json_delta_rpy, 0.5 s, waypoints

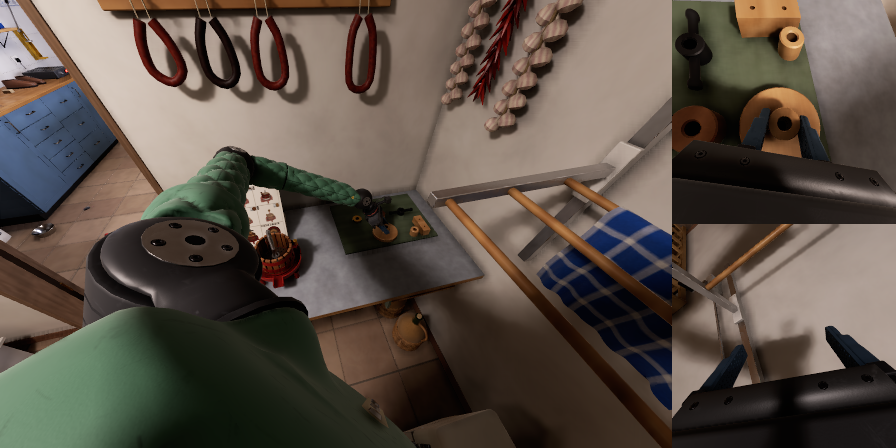R 335 -596 1638, 59 -32 -74, 67 71 23, 110. L 782 408 847, 39 -48 -79, -77 -63 0, 39. Base. Head 46 46. Camera 112 59 1619, 48 50 -72, 72 -70 0

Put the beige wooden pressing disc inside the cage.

{"right": {"position": {"x": -0.5, "y": -0.2, "z": 0.0}, "rotation": {"roll": 0.0, "pitch": -0.1, "yaw": 0.0}}, "left": {"position": {"x": -52.5, "y": 30.2, "z": 60.3}, "rotation": {"roll": 0.1, "pitch": 0.0, "yaw": -1.5}, "grip": 0.26}}
